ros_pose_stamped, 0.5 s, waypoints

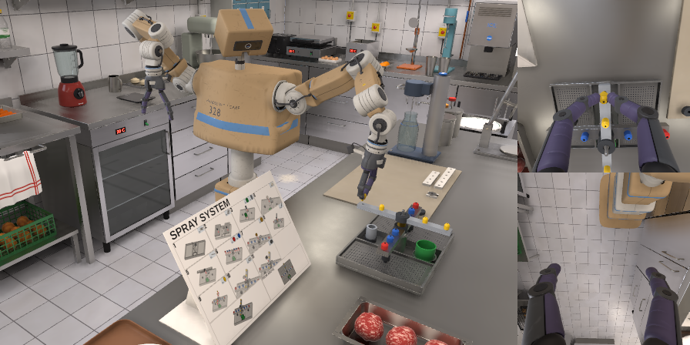R 288 -192 289, 0 0 -100, 0 100 0, 126, tips 0 -74 146, 0 74 147. L 238 637 165, 1 -13 -99, -100 2 -2, 8, tips 0 13 146, 0 -12 146. Base. Camera 1450 1062 774, -76 -51 -40, -56 83 1
right_pose: {position: {x: 0.2877, y: -0.1920, z: 0.2894}, orientation: {x: -0.001, y: -1.000, z: 0.000, w: 0.001}}
right_gripper: {position: 0.1261}
right_thumb: {thumb_x: 0.0000, thumb_y: -0.0744, thumb_z: 0.1461}
right_index: {index_x: 0.0000, index_y: 0.0736, index_z: 0.1467}
left_pose: {position: {x: 0.2382, y: 0.6369, z: 0.1650}, orientation: {x: 0.698, y: -0.713, z: 0.051, w: 0.039}}
left_gripper: {position: 0.0080}
left_thumb: {thumb_x: 0.0000, thumb_y: 0.0126, thumb_z: 0.1457}
left_index: {index_x: 0.0000, index_y: -0.0120, index_z: 0.1464}
base: {forward: 0.0000, left: 0.0000, turn_left: 0.000}

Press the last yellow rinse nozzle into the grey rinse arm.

left_pose: {position: {x: 0.2383, y: 0.6378, z: 0.1567}, orientation: {x: 0.699, y: -0.713, z: 0.046, w: 0.035}}
left_gripper: {position: 0.0000}
left_thumb: {thumb_x: 0.0000, thumb_y: -0.0129, thumb_z: 0.1317}
left_index: {index_x: 0.0000, index_y: 0.0260, index_z: 0.1219}
base: {forward: 0.0001, left: 0.0000, turn_left: 0.000}
